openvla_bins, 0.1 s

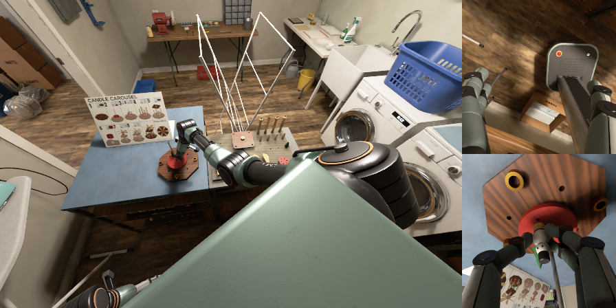R -273 4 859, -34 50 80, -30 75 -60, 13, tips 0 -15 145, 12 15 147, -12 15 147. L -309 460 500, -4 59 81, 81 -46 37, 126, tips 0 75 145, 12 -74 147, -12 -74 147. Base. Camera 1597, 0 -57 -82

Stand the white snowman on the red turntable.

128 128 128 128 128 128 0 128 128 128 128 128 128 128 128 128 128 128 128 128 128 128 255 128 128 128 128 128 128 128 128 128 128 128 128
